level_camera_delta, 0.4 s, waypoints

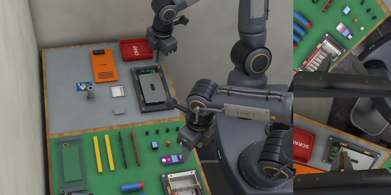R 87 979 1055, 0 100 0, 61 0 -79, 7. L 169 948 658, 0 100 0, 64 0 77, 54. Base. Camera 1069, 3 74 67, 100 -4 0

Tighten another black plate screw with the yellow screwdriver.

R500498500500486500497 L500500500 B500500500
